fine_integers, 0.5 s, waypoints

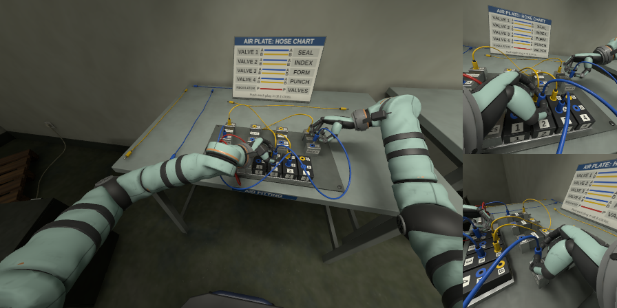R 627 -193 76, -41 58 -71, 80 60 3, 3, tips 14 27 90, 15 48 92, 5 38 53. L 535 -65 77, 9 -81 -58, -100 -9 -3, 3, tips 16 -27 90, 15 -48 92, 5 -38 52. Base. Head 9 33. Camera 199 12 423, 68 12 -72, 14 -99 -3
62677,-19322,7618,-10608,-21656,-4793,342,1410,2706,9026,1520,4831,9201,538,3784,5283,53487,-6453,7709,17306,-15993,9221,316,1552,-2742,9043,1527,-4791,9184,514,-3843,5206,0,0,0,1485,5812

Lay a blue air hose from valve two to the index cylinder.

62612,-19288,6361,-10762,-21660,-4409,0,1458,3304,8732,1664,4180,8819,539,3783,5294,53518,-6546,6463,17017,-15866,9638,0,1623,-3338,8806,1723,-4104,8790,517,-3750,5291,-85,-37,7,1488,5811
